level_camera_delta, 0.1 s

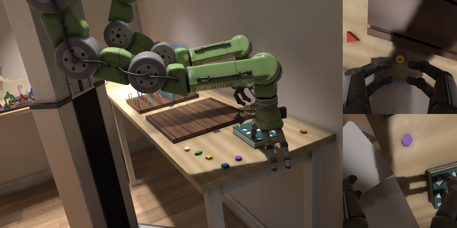R 219 454 815, 1 100 5, -4 -5 100, 126, tips 19 -94 133, 18 94 133, -18 94 134, -18 -94 134. L 265 449 1222, 11 99 8, -62 0 79, 28, tips 19 22 130, 18 -22 131, -18 -22 131, -18 22 130. Base. Camera 454, -5 34 94, 99 16 0

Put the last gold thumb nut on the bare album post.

R496510500494500501500t500500500i500490506m500498501r500500500 L501505499500500500501t500501501i500500500m500501500r500500500
